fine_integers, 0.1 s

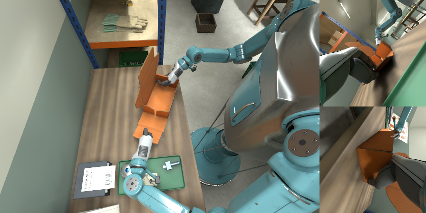R 501 -103 30, 75 2 -66, -3 100 0, 5, tips 12 35 123, 21 55 123, 4 55 124. L 458 219 33, 29 -61 -74, -3 77 -64, 2, tips 15 -34 122, 21 -50 124, 4 -50 123. Base. Camera 342 406 684, 15 -47 -87, -94 -34 2
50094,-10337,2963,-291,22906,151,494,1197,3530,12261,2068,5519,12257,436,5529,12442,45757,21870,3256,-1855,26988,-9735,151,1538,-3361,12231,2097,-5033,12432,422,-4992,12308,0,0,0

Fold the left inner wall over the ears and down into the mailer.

50051,-10234,1609,-410,22714,129,36,1696,4753,11860,2056,5236,12152,390,5068,12240,45877,21510,3479,-1698,27362,-8796,0,1719,-4566,11841,1950,-3583,11832,421,-4567,12168,-1,1,0
